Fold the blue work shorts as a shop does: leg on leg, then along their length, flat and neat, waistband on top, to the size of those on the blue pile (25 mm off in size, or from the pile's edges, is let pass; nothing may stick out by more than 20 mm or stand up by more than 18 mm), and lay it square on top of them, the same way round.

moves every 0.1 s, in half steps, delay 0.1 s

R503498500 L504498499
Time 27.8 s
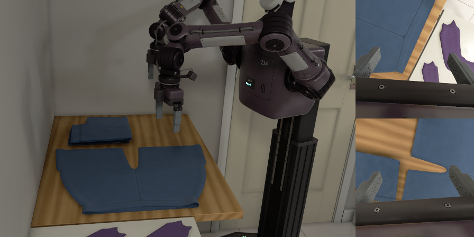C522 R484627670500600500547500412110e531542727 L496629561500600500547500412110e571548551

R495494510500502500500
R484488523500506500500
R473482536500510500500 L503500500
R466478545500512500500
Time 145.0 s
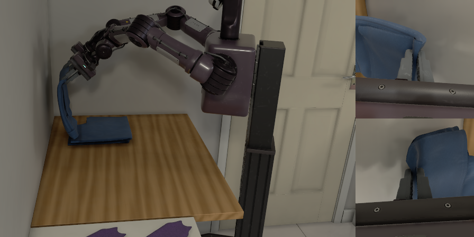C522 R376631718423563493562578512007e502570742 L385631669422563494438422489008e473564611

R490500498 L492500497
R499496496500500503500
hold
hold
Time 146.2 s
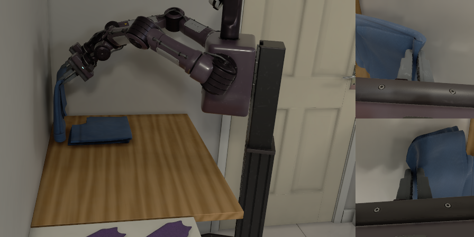C522 R374631718421562493561579512007e501571741 L384631669421562494439421488007e473565611

hold
hold
hold
hold
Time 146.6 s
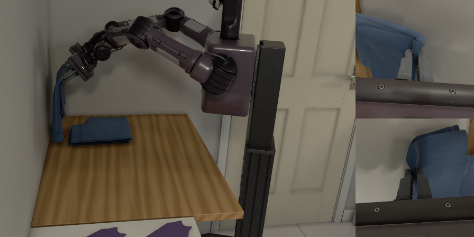C522 R374631718421561493561579511007e501571741 L384631669421562494439421488007e473565611

hold
hold
hold
hold
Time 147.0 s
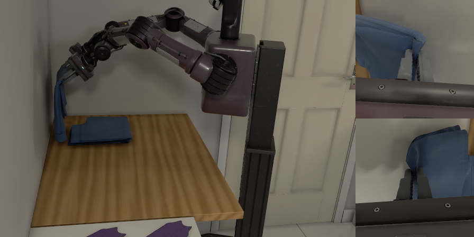C522 R374631718421562493561579511007e501571741 L384631669421562494439421488007e473565611

hold
hold
hold
hold
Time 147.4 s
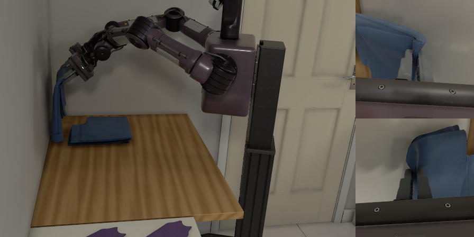C522 R374631718421561493561579511007e501571741 L384631669421562494439421488007e473565611

hold
hold
hold
hold
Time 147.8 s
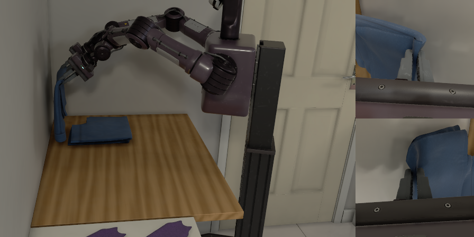C522 R374631718421562493561579511007e501571741 L384631669421562494439421488007e473565611

hold
hold
hold
hold
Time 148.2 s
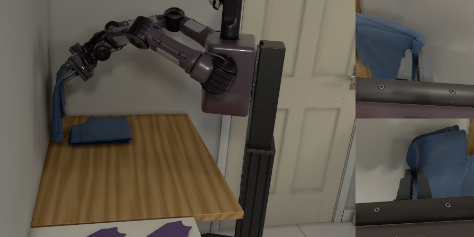C522 R374631718421562493561579511007e501571741 L384631669421562494439421488007e473565611

hold
hold
hold
hold
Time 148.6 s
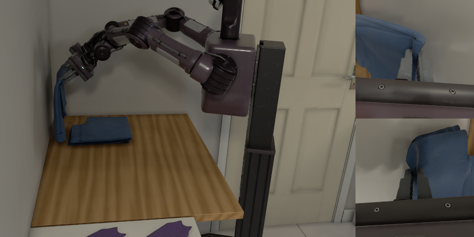C522 R374631718421562493561579511007e501571741 L384631669421562494439421488007e473565611

R507506499 L507508496
R511518498 L510518496
R514526498e497524508 L513526496
R516528499 L516528496e486530497
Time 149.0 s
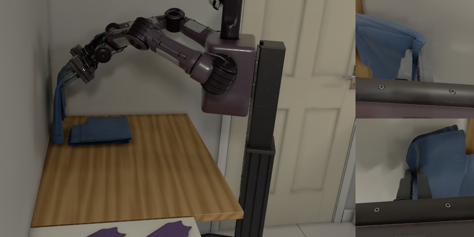C522 R375634718421562493561579512007e502572742 L385634669421562494439421488007e473566611

R518528499 L520532498
R521532499 L521534497
R524532502501500499500 L523532498500500500500
R525534504 L525532501
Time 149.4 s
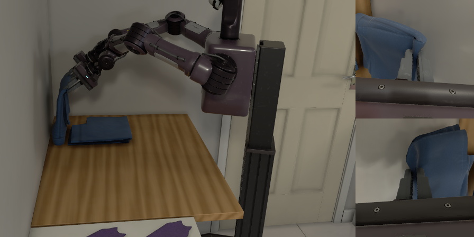C522 R380642719422562494561578512007e503576746 L389642669422562494439421488007e470571610

R525532504 L527534502501500499500
R527532505 L527534502
R527530502501500499500 L528530501500498497500
R527528502e507524513 L528528501
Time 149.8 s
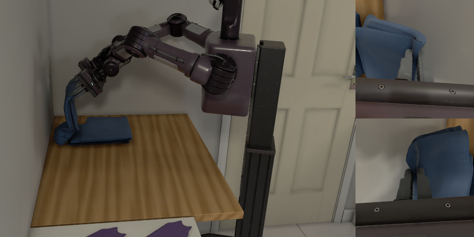C522 R384649720422563494562578512007e505578749 L394649670422563494438422488007e470573610

R527526502e508526514 L527526500
R525524504 L525524501500500500500
R523518504501500499500 L523520501
R518512502 L520514501
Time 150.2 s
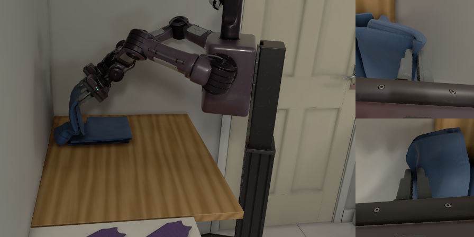C522 R390655721423563494562577512007e508582752 L399655671423563494438423488007e470576612

R513506499500500500500 L513508499
hold
L502498496
hold
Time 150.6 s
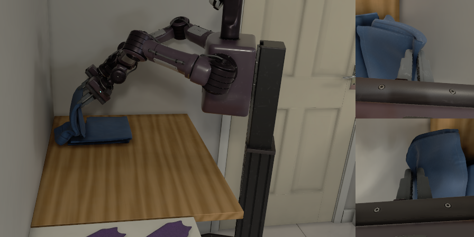C522 R391657721423564494563577512007e509583753 L401657672423563494437423488007e470577613

hold
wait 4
B492497500
B478492500
L509494497500500500500 B466488500
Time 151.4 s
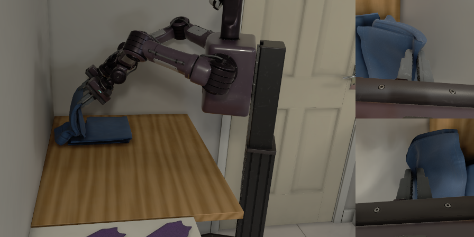C522 R392658721424564494563576512007e511583754 L402658672423564494437423488007e471577613

R515488502 B463486500
B469488500
B484494500
hold
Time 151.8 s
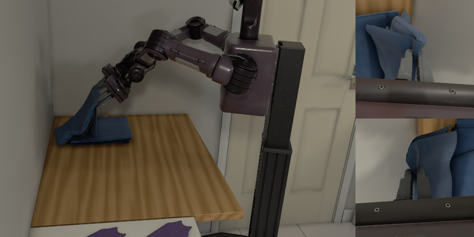C522 R412656725423563494562577512007e527583757 L421655676423563494438423489007e487577616

hold
hold
hold
hold
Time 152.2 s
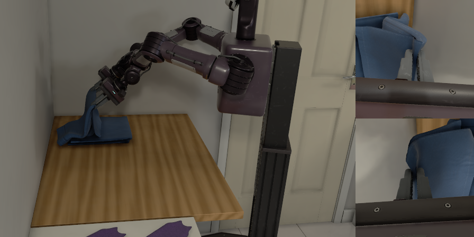C522 R406658723424565494564576513007e525583756 L416658674424565494436424488007e486577615

hold
hold
hold
hold
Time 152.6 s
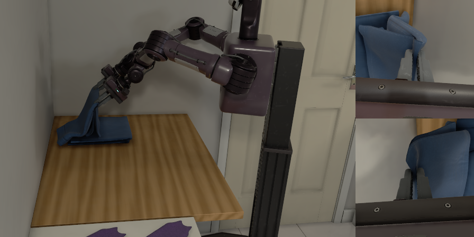C522 R409657724423564494563577512007e527583757 L418657675423564494437423488007e487577615

L503498497
hold
hold
hold
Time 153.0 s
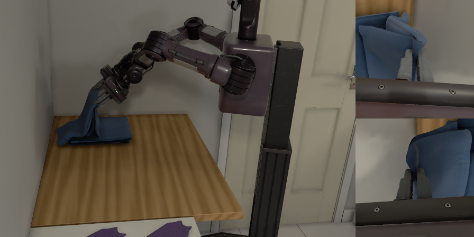C522 R409657724423564494563577512007e526583757 L418657675423564494437423488007e487577615

hold
hold
R503498497
hold
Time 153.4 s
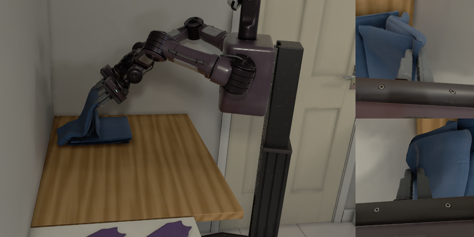C522 R408657724423564494563577512007e526583756 L418657675423564494437423488007e487577615

hold
hold
R490490495 L492492494
R479486492 L479486492
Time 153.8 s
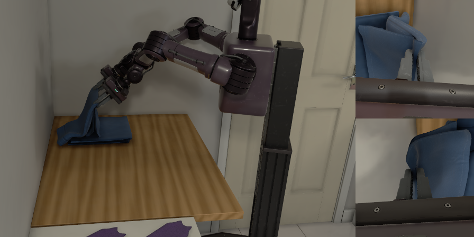C522 R408657724423564494563577512007e526583757 L418657675423564494437423488007e487577615

R472484490 L471484489
R469484490 L468484489
R466484490 L465484489
R464488490 L465488489
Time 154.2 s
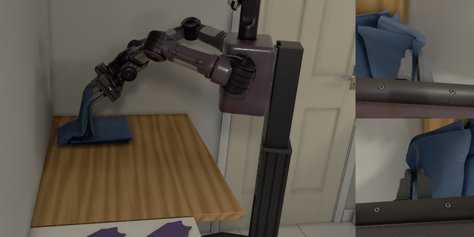C522 R401654722423564494563577512007e522583753 L411654673423564494437423488007e486576614

R464492490501500499500 L465494489501500499500
R465496489500500497500 L465498489
R466500490500500497500 L466502487503500497500
R471504492 L469504490
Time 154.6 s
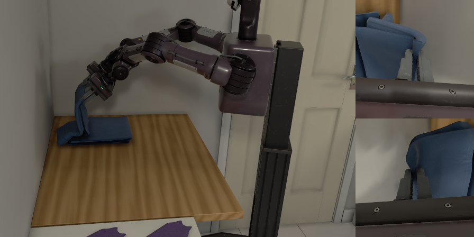C522 R393653721425566494565575512007e516584746 L402654672424565494436424488007e486578614

R475504493501502499500 L475504491501500499500
R482506495 L483506494
R497504497501500499500 L497506497
R511504500 L510506499500500500500e497518503
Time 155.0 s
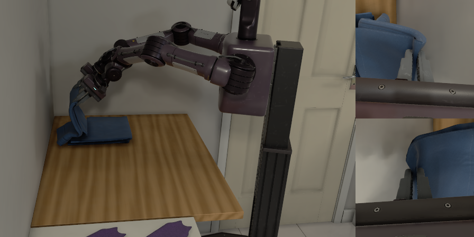C522 R387655720426567495566574512007e511586739 L397655671425566495435426487008e485581615

R520504504 L520506501
R523508501 L524508499
R524508502 L524510499
R525508501e508502512 L524508499
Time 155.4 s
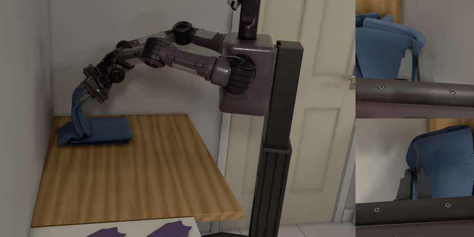C522 R391657720426567495566574513007e512586742 L400657672426567495434426487007e485582614

R525508504e507500510 L527508502
R528508504e508500512 L528508501
R528508504e509504513 L528508501
R528506504e509502513 L530508502
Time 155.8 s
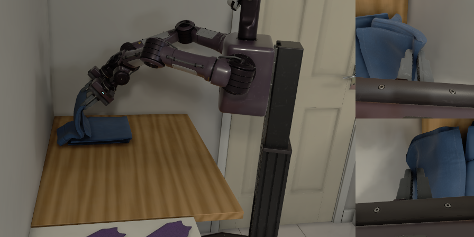C522 R396660721426567494566574513007e516585746 L406660672426567495434426487007e485582613

R528506504 L528506504
R527504502 L527506502
R527504502 L525506501
R524502502 L524504499
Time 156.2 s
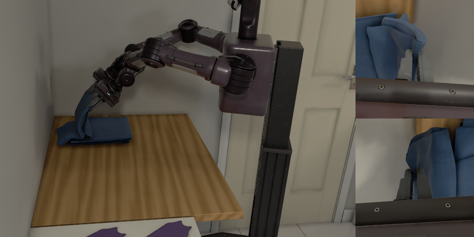C522 R402661722426567495566574513007e519585750 L411662674426567495434426487007e485582613

R521502502 L521502499
R517502501 L517500501
R510500499 L510500499
hold
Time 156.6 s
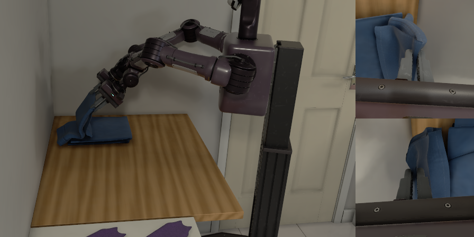C522 R406662723426567495566574513007e522585753 L415662674426567495434426487007e485582613

L502498496
hold
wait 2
R503496497 L504496496
hold
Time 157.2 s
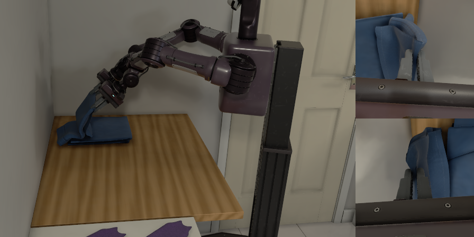C522 R406662723426567495566574513007e522585753 L415662674426567495434426487007e485582613

R503496497
hold
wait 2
R510496499 L510498499
R518496502 L518496499
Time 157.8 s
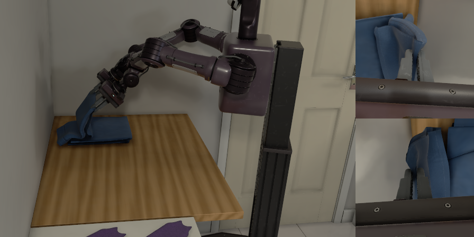C522 R406662723426567495566574513007e522585753 L415662674426567495434426487007e485582613

R524494505500500503500 L524494502
R527494505 L527494502500498500500
R528496504 L528496504
R527496505 L527498502
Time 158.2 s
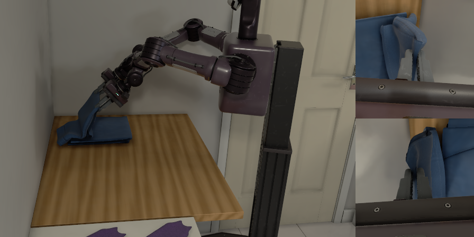C522 R411662724425566494565575513007e526584756 L420662675426567494434426487007e485582613

R524496502 L523496501
R518494502 L520496501
R511496500
hold
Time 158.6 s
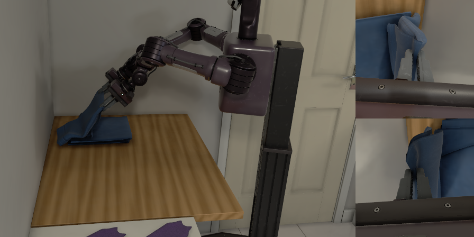C522 R415661725425566494565575513007e530584759 L425661676426567494434426487007e485581614

hold
hold
hold
hold
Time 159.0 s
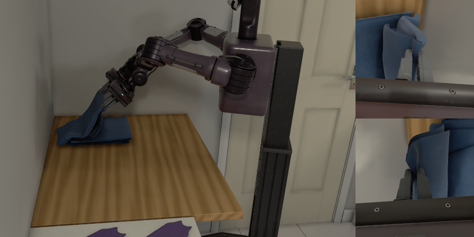C522 R415661725426567494566574513007e530584760 L424661676426567494434426487008e485581614

hold
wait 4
R508504500e496496496 L509504497
R513512502e494502497 L514514498
R515518502501500499500 L518520499501500499500
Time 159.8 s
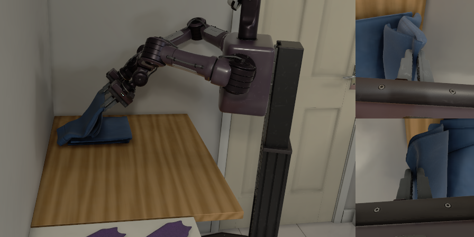C522 R416663725426567494566574513007e530584760 L425662676426567494434426487008e485582614

R518522502 L520522501
R521526502501500499500e505522506 L523524501500500497500e502512511
R524528502e508530509 L524526499e504510513
R525528504 L525528501
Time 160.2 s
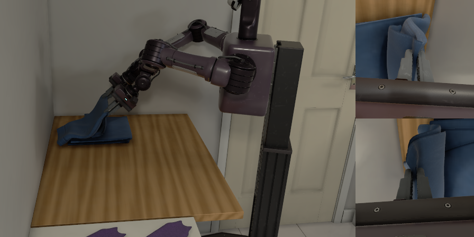C522 R420668726426568495567573513007e531586761 L429668677427568495433427487008e485584615

R525530504501500499500 L527532502
R525532504 L527532502501500499500
R527532502 L527534502
R528534504499500499500 L528534501
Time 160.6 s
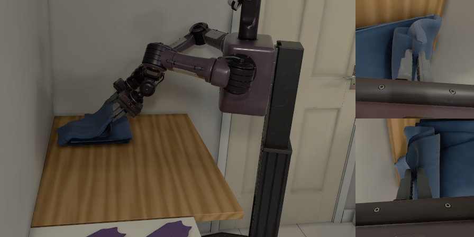C522 R425675727427568495567573514007e534590763 L435675678428569495432428487008e486588617

R528532504 L530532502
R528528504501500499500 L530528502500500497500
R528528504e512524508 L528528501
R527526502501500499500e512524508 L528526501501498499500
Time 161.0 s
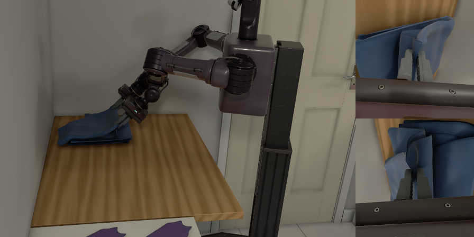C522 R431683728428569495568572514007e536593765 L441683679428570495431429487008e486592620

R528524504500500497500 L527524502501498499500
R525518504500500497500 L527520502500500497500
R523518504 L525518501500500497500
R521516502501500499500 L523516501500500497500
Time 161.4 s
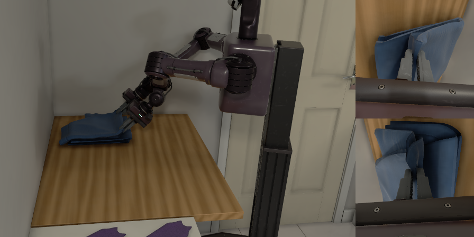C522 R436688729429571495570571513007e540596766 L446688680429571495430430486008e487596622

R518514502 L517512501
R511506500501500499500 L511506498
hold
hold
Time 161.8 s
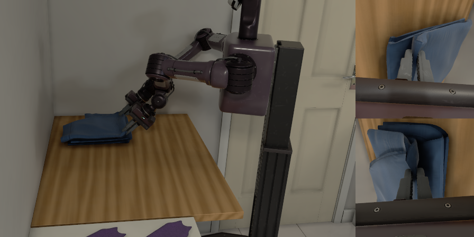C522 R439690729430571495570570514007e541597767 L449690680430571495430430487008e488598623

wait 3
R504500499500500497500 L506500497502500496500
R507502499500500494500 L511502498502500493500
R510504499502500493500 L513504496503498492500
R513506499503500492500 L514506498502498490500
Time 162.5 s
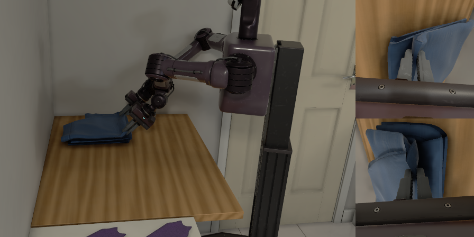C522 R440691729432573495572568514007e541597767 L450691680432573496428432486008e487598622

R514506498503500492500 L514506498502500490500
R516506499502500490500 L516508496503500489500
R513506499502500490500 L517508498502500487500
R513508499503500492500 L517508498500500489500
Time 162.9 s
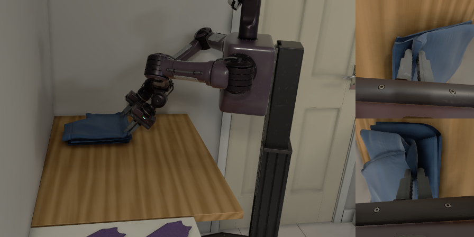C522 R442691729435576496575565515008e541596767 L451691680435576497425435485008e487598621

hold
hold
hold
hold
R501498499500500500500 L501498499500500500500
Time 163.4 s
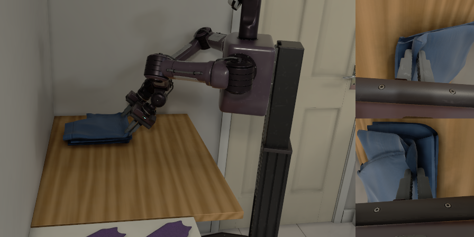C522 R442692729437577497576563515008e540596767 L452692680437577497424437485009e487598620

hold
hold
hold
R501498499500500500500 L501498499500500500500
hold
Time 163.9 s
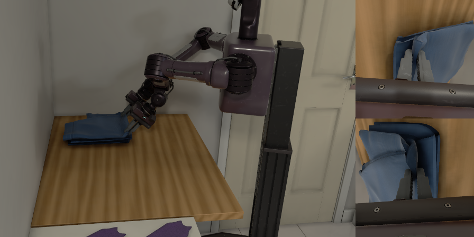C522 R442691729436577497576564515007e540596767 L451691680436576497425436485008e487598621

hold
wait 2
R501498499500500500500 L501498499500500500500
hold
hold
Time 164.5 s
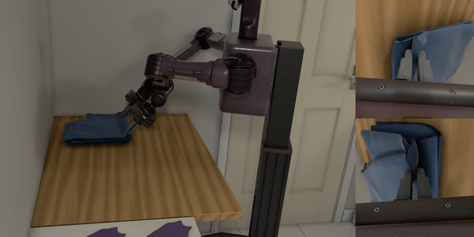C522 R442691729435576496575565514007e541596767 L451691680435576496426435485008e487598621

hold
R503500497501500499517 L503500497501500499516
hold
R501498499500500500500
hold
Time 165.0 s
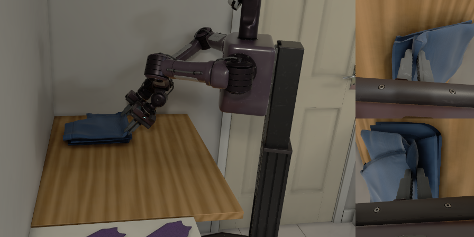C522 R442691729435576497575564514007e541596767 L451691680435576496425435485008e487598621

hold
hold
hold
hold
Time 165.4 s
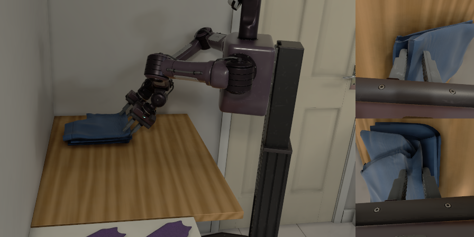C522 R442691729436576496575564514024e541596767 L451691680435576497425435485024e487598621

hold
hold
hold
L500498497
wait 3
R514506498502500490506 L514506498500500494506
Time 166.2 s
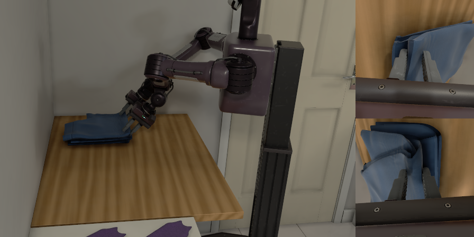C522 R442691729435576496575564514024e541596767 L451691680435576497425435485024e487598621

R525514501505500482500 L527512497502500490500
R525508501505500482500 L531512498503500483500
R523500501505500482500 L533508500504502480500
R524494502505500479500 L525498501504500480500
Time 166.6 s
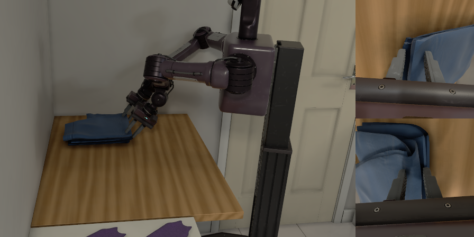C522 R446693729445583498582555516030e539595766 L455693680442581498420442484030e486598619

R524490502505500479500 L523492501505500479500
R523484501505500479500 L523486501505500479500
R520480498504500477500 L521480499504500477500
R517476495504500477500 L519476496504500477500
